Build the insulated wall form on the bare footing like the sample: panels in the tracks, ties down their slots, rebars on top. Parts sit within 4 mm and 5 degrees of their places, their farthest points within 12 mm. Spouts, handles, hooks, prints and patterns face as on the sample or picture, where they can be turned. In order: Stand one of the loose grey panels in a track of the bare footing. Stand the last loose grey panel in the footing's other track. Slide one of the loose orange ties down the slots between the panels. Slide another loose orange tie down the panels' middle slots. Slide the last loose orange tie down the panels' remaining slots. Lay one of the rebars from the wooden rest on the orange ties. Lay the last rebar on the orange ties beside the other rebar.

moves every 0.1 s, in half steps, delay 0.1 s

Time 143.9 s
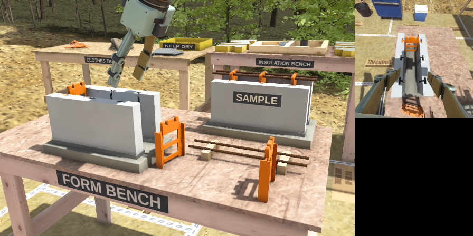C520 R461550499461588527556500583099e537384415

R570516464495504497500
R562520467497504496500
R558524470497504496500
R552530471497504496500
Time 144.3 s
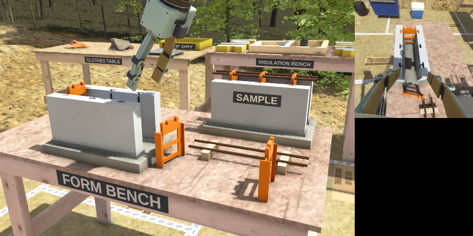C520 R475551493462588528560500580099e543378414

R547538473496504499500
R547542475496504499500
R541542478498504498500
R532544482
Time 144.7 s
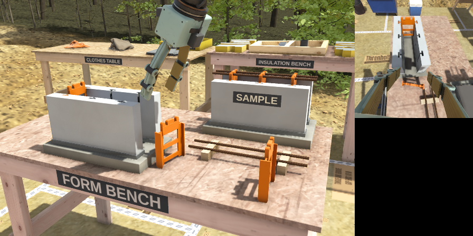C520 R484556488464589528562500579099e546378416

R524544485500502498500
R519538491502502500500
R511530494
R506520497
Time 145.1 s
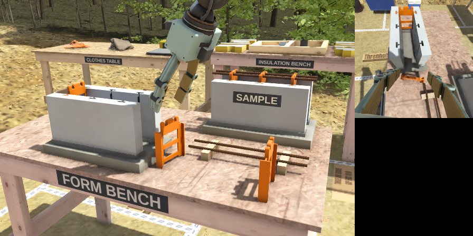C520 R491566485464589529563500577099e546382419

R500510500
hold
hold
hold
